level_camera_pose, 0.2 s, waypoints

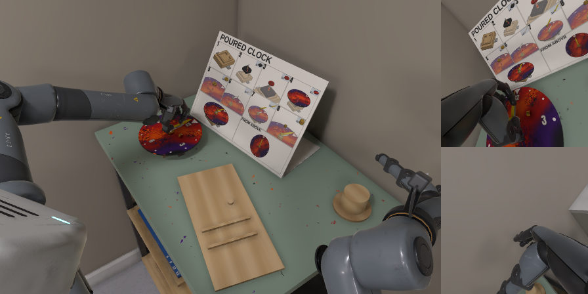R 319 430 411, 5 16 99, 97 21 -9, 96, tips 17 -13 122, 29 106 123, 6 107 125, -18 107 121. L -147 699 851, -1 100 0, -47 0 -88, 12, tips 17 -27 107, 26 -66 109, 6 -44 75, -13 -40 66. Camera 783, -1 68 73, 100 1 0
R580608353505516599597521491096t500500500i500500500m500500500r500500500 L463675463499600500453500412012t500500500i500500500m500500500r500500500

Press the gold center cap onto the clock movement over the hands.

R580608353505516599597521492096 L464676462499600500443500418011t500499500i500501500m500500499
